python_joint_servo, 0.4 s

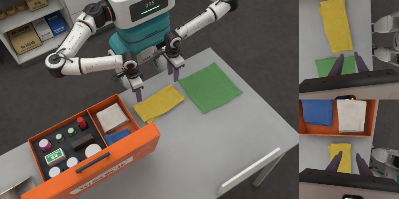R joints 86 59 -93 127 -95 86 -15, 355 -226 110, 0 0 -100, -99 12 0, 55. L joints 98 11 -103 106 94 -77 4, 358 -13 113, 1 0 -100, -100 0 -1, 42. Torso joints 338. Base. Camera 1114 -496 1253, -51 22 -83, 51 86 -8
right.servo_j([1.507, 1.032, -1.625, 2.219, -1.662, 1.503, -0.264])
right.gripper.move(0.055)
left.servo_j([1.703, 0.192, -1.801, 1.852, 1.635, -1.336, 0.067])
left.gripper.move(0.042)
torso.move(0.338)
base.move(0.000, 0.000, 0.000)

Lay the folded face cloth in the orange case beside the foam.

right.servo_j([1.488, 0.950, -1.619, 2.174, -1.674, 1.504, 0.059])
right.gripper.move(0.060)
left.servo_j([1.724, 0.365, -1.826, 1.936, 1.630, -1.331, -0.025])
left.gripper.move(0.048)
